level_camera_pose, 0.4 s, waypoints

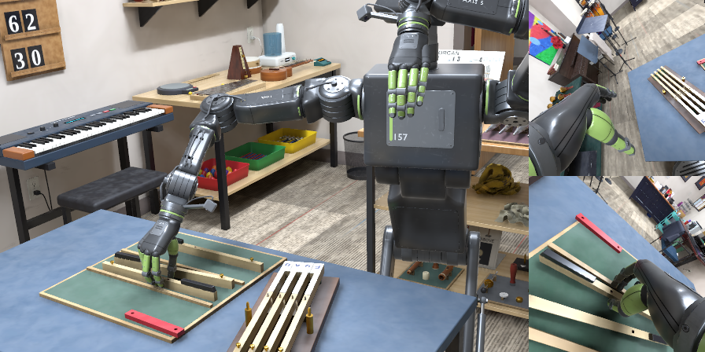R -273 722 1446, 0 100 0, -58 0 -82, 23, tips 14 28 125, 22 65 126, 5 66 126, -10 40 66, -22 39 59. L 251 305 1314, 0 100 0, 32 0 95, 96, tips 15 12 123, 21 -106 124, 4 -106 125, -13 -107 122, -28 -104 102. Base. Camera 1556, -2 32 95, 100 5 0
R432681611500600500442500418023t500500500i500500500m500500500r500500500l500500500 L563576579500600500532500595096t500500500i500500500m500500500r500500500l500500500 B500500500

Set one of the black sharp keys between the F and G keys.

R432681612500600500445500416022t500501500i501501500m501499500
